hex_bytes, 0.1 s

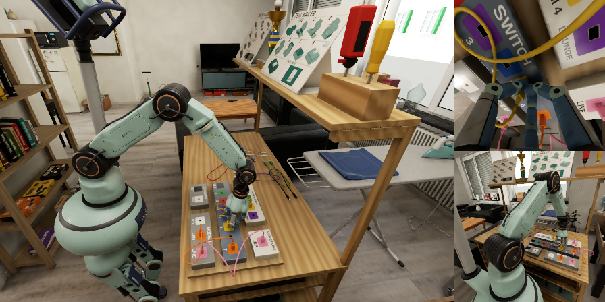R 28 701 614, -17 98 -8, 67 5 -74, 1, tips 0 -11 145, -2 0 139, -6 10 145. Base. Camera 1580, 0 50 87, 100 0 0

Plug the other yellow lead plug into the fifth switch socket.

7F97F7803800800800D968007B780D8618318117A883F819800800800
